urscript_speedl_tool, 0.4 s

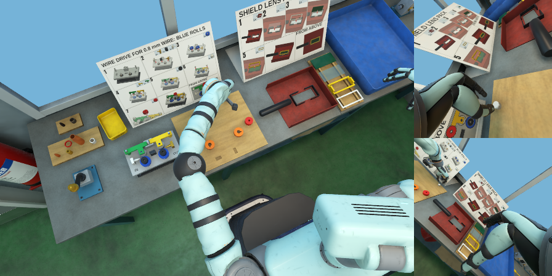R 544 619 334, 0 100 0, -42 0 91, 81, tips 13 -10 103, 18 89 104, 3 89 105. L 84 910 481, 1 100 0, -43 0 -90, 11, tips 12 -23 104, 13 -56 105, 5 -36 63. Base. Camera 966, 0 95 31, 100 0 0

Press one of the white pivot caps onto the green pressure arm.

speedl(in_tool([0.000, 0.000, 0.000, 0.00, 0.00, 0.00]), a=5) # right
rq_move(0) # right
set_thumb([0.000, 0.000, 0.000]) # right
set_index([0.000, 0.000, 0.000]) # right
set_middle([0.000, 0.000, 0.000]) # right
speedl(in_tool([-0.004, 0.002, 0.000, 0.00, 0.00, 0.00]), a=5) # left
rq_move(221) # left
set_thumb([0.000, 0.000, 0.000]) # left
set_index([0.000, 0.000, 0.000]) # left
set_middle([0.000, 0.000, 0.000]) # left
set_base([0.000, 0.000, 0.000])
